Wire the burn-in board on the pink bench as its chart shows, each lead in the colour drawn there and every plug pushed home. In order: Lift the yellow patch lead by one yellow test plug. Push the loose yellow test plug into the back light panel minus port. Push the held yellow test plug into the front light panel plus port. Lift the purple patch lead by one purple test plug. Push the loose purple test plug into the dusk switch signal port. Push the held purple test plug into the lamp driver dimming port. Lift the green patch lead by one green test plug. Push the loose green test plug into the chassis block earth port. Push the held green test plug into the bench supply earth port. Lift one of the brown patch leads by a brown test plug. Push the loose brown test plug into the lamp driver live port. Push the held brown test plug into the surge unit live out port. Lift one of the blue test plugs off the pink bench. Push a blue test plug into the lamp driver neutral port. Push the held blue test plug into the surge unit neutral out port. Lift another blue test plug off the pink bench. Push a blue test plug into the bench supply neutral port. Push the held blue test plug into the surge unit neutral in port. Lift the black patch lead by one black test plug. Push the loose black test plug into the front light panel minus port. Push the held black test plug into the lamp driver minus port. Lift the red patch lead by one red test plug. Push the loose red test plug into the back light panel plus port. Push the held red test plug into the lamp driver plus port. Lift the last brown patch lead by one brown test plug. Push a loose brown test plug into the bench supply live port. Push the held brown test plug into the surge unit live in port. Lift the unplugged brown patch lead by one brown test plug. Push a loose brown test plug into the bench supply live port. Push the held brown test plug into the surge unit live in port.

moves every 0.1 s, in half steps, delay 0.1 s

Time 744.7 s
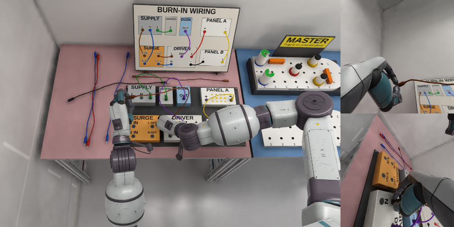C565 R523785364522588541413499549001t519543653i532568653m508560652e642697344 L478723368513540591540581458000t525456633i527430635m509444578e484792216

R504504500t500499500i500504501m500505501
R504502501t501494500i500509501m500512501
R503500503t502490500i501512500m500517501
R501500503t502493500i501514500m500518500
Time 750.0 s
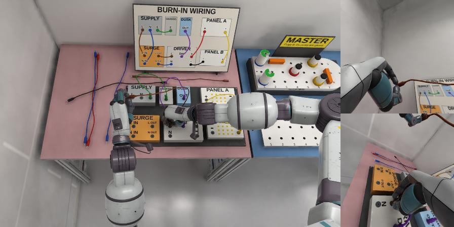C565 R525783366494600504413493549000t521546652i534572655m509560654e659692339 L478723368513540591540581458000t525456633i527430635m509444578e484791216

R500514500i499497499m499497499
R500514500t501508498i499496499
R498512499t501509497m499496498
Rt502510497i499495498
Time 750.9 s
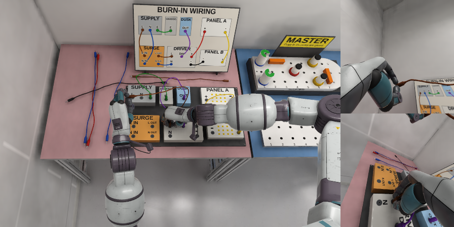C565 R525786366494600504413493549001t521546652i533573654m508562653e659694338 L478723369513540591540581458000t525456633i527430635m509444578e484791216

R500492500i500505500m500511500
R500494500501500498500t500497500
R497496497512500485500
R494498493523500472500t500501500e456486520
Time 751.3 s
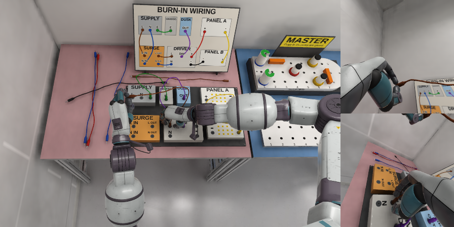C565 R525784366494600504413493549025t522535653i533581654m509580654e658693338 L478723369513540591540581458000t525456633i527430635m509444578e484791216

R492496493530500466500t500501500e440482525
R492496493530500466500e436482523
R494496498522500476500e454488515
hold
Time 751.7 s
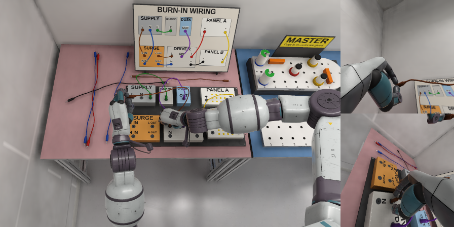C565 R525783366514597521412502548024t522536653i533581654m509580654e649691343 L477723369513540591540581458000t525456633i527430635m509444578e484792216

hold
hold
hold
hold
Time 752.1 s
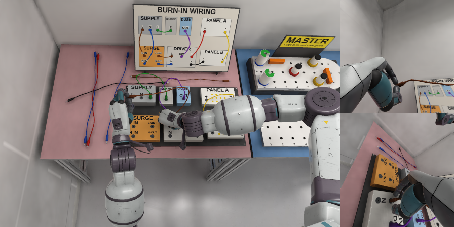C565 R525783366518595525413504548024t522536653i533581654m509580654e646690343 L478723369513540591540581458000t525456633i527430635m509444578e484791216

R498498499
R498498499
hold
hold
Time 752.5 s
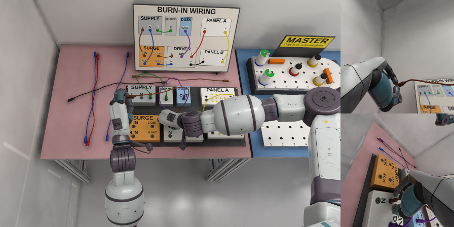C565 R524783365519595525413504548024t522536653i533581654m509580654e646690343 L477723369513540591540581458000t525456633i527430635m509444578e484791216

hold
R498504495511498498500
R498508489521498495500
R497510484526500493500
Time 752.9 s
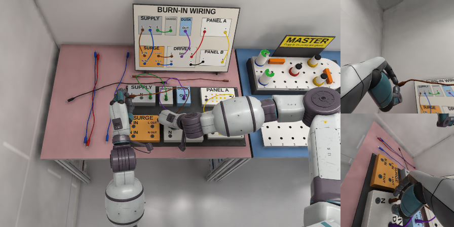C565 R524783365519594530412503548024t522536653i533581654m509580654e645690343 L478723369513540591540581458000t525456633i527430635m509444578e484791216

R496506488524500494500
R496502492514500497500
R499502497
hold
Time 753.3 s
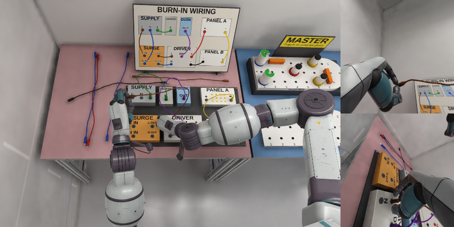C565 R524784364522588541412499548024t522536653i533581654m509580654e642694344 L477723369513540591540581458000t525456633i527430635m509444578e484791216

R500502500t500501500m500499500
Rt500504500i500496500m500496500
Rt500504500m500496500
Rt500504500i500496500m500495500
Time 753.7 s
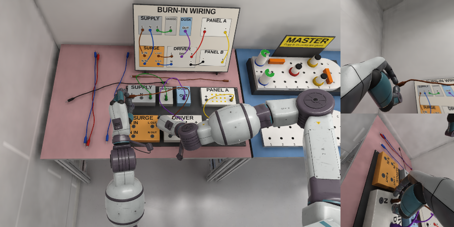C565 R524784364522588541412500548020t522538653i534579654m509578654e642694344 L478723369513540591540581458000t525456633i527430635m509444578e484791216

Rt500504500i500496500m500495500
Rt500504500i500496500m500495500
Rt500504500i500496500m500495500
Rt499504500i500496500m500495500
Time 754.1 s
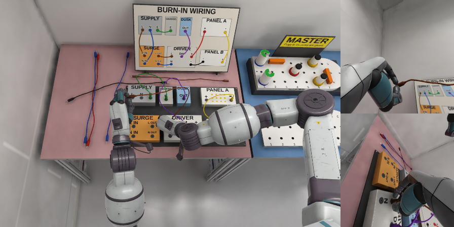C565 R524784364522588541412500548009t522543653i534574654m509572654e642694344 L478723369513540591540581458000t525456633i527430635m509444578e484791216

Rt499504500i500496500m500495500
Rt500499500i500495500m501500500
Ri500497500m500501500
Rt501510497i499497499m500495498
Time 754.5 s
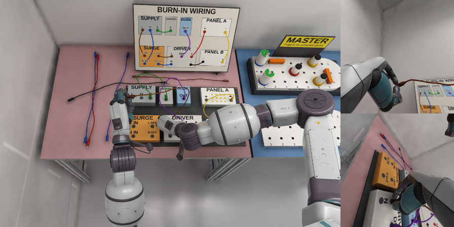C565 R524784364522588541412500548005t522544654i534569655m509569655e642694344 L478723369513540591540581458000t525456633i527430635m509444578e484791216

Rt501518494i498495497m499491496
Rt501517495m499492497
Rt501517494i499493497m499493496
hold
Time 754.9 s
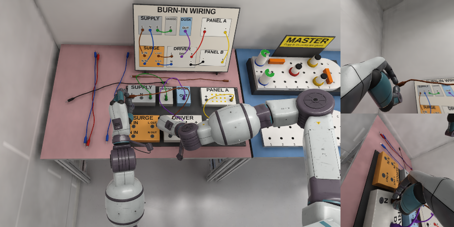C565 R524784364522588541412500548001t522547653i533570654m509567654e642694344 L478723369513540591540581458000t525456633i527430635m509444578e484791216

Rt501515495
Ri498492497
hold
hold
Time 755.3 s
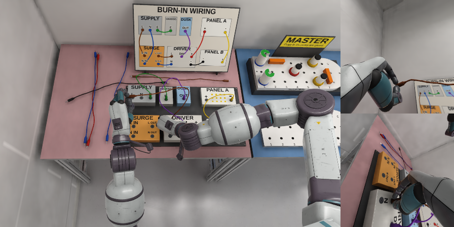C565 R524784364522588541412500548000t522548653i534570654m509566654e642694344 L478723369513540591540581458000t525456633i527430635m509444578e484791216

hold
R500506500e495498502
R500514500t501517494i498490497m500493497
R500520500t502520492i498489496m499492496
R500524500t503522492i498489496m499491496
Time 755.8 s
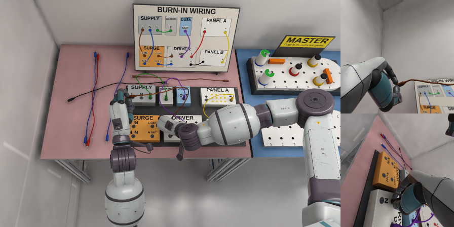C565 R524785363522588542412499548000t521548652i534569654m509566654e641694344 L478723368513540591540581458000t525456633i527430635m509444578e484791216

R501522503 Lt499496498i501506496m500500501
Rm500491495
R502522501499500497500
R502520501t503517494i498493497m499493496
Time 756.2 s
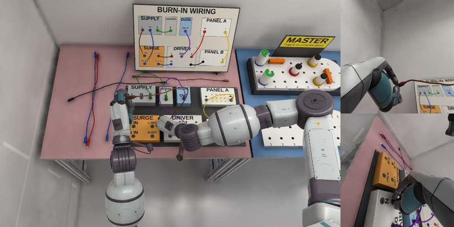C565 R524785364522588542412499548000t519548652i534568654m509566653e641695344 L478723368513540591540581458000t524456633i527430635m509444579e484791216

R502518501t501506498i499498499m499498499
R502514501t500499500i500501500m499500500
R503510503m500501500
R504508501t501500500i501502501
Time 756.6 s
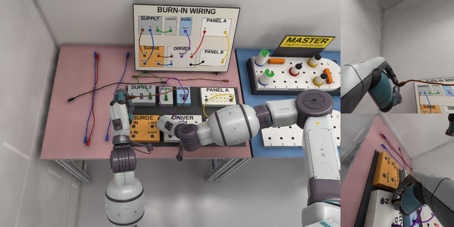C565 R523785363522588542412499548001t519545653i533568653m508566653e641695344 L478723368513540591540581458000t524456633i527430635m509444579e484792216

R504504501m501502500
R502500501t501499500i501505501m500504500
R502498501t501494500i500510501m500510500
Rt502489500i501514501m501514500
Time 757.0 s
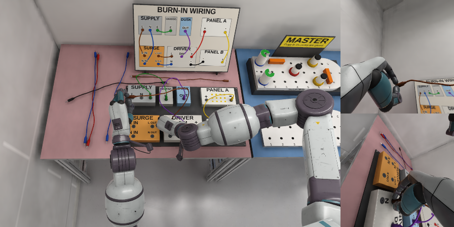C565 R524785364522588541412500548006t519544653i534570654m508570654e641695344 L478723368513540591540581458000t524456633i527430635m509444579e484792216

R500498500t502492500i500511500m501510500
Rt501497500i500503500m501504500
R500500500
Rm500499501
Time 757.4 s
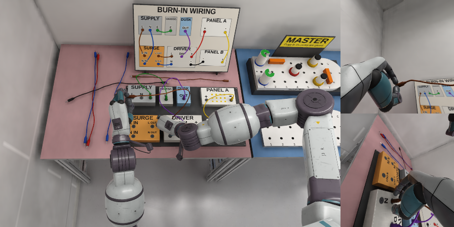C565 R524785364523588541412500548026t521536653i534582654m509581654e641694344 L478723369513540591540581458000t524456633i527430635m509444579e484792216

hold
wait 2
R503502499
hold
hold
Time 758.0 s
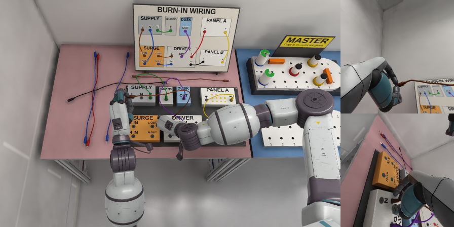C565 R524785364523588541412500548024t521536653i534581654m509580655e641694344 L478723369513540591540581458000t524456633i527430635m509444579e484792216

R500502500
hold
R497492497
R494474487e494482504
R491452478494508504500e496474505
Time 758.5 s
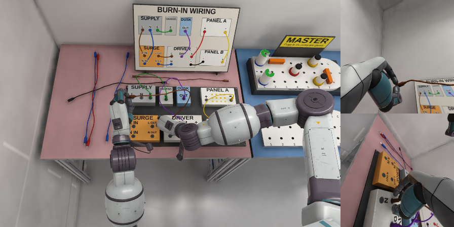C565 R524784363523588541412500548024t521536653i534581654m509580655e642694344 L478723369513540591540581458000t524456633i527430635m509444579e484792216

R491436467486520510500e499476502
R492432463477532515500e504486500
R497434463473538520500e509492499
R497440467471542521500e511498500
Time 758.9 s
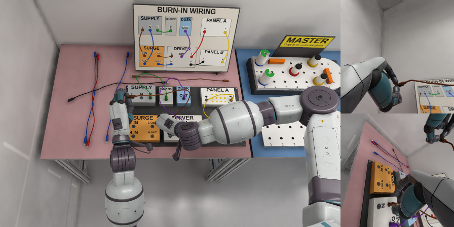C565 R522771356520594528421499561024t521536653i534581654m509580655e642690344 L477723368513540591540581458000t524456633i527430635m509444579e484791216

R497440473471544521500e509498499
R492438482469544521500e507496498
R487438489468544522500e505496498
R484440496468544522500t500498501i500501501m500502500e503498499
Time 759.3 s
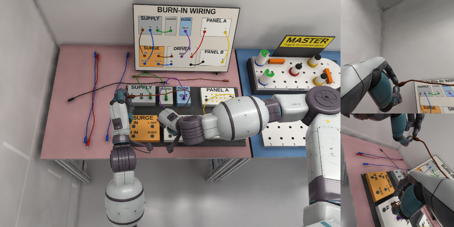C565 R520759350510599503443503582024t521536653i534581654m509580655e644689344 L478723369513540591540581458000t524456633i527430635m509444579e484791216

R482436504471544521500
R479436509471544521500t500498500i500501500
R478436513471542521500
R478438513471542521500e497496501
